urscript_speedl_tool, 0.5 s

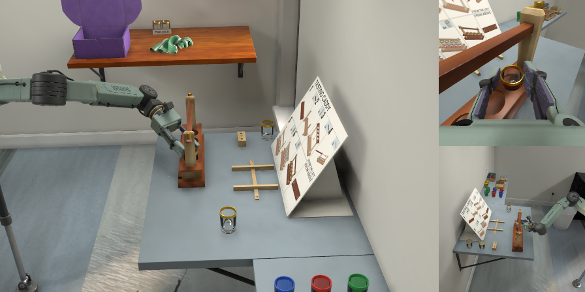R -121 837 1475, 61 40 -68, -75 1 -66, 44. Base. Camera 942, -1 49 87, 100 2 0

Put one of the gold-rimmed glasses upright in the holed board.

speedl(in_tool([-0.008, 0.001, 0.006, 0.00, -0.03, 0.00]), a=5)
rq_move(171)
set_base([0.000, 0.000, 0.000])
